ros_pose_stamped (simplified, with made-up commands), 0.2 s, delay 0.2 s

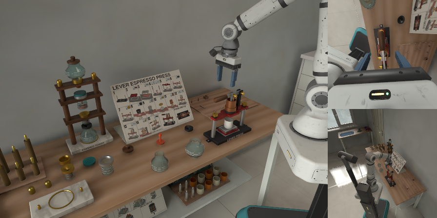R 401 -163 300, 1 0 -100, 63 -78 0, 75. Base. Camera 536 899 717, 13 -87 -47, -99 -13 -2
pose: {position: {x: 0.4014, y: -0.1634, z: 0.3004}, orientation: {x: 0.942, y: 0.335, z: 0.003, w: 0.000}}
gripper: {position: 0.0746}
base: {forward: 0.0000, left: 0.0000, turn_left: 0.000}

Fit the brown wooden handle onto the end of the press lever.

pose: {position: {x: 0.3945, y: -0.1689, z: 0.3197}, orientation: {x: 0.942, y: 0.334, z: 0.001, w: -0.001}}
gripper: {position: 0.0796}
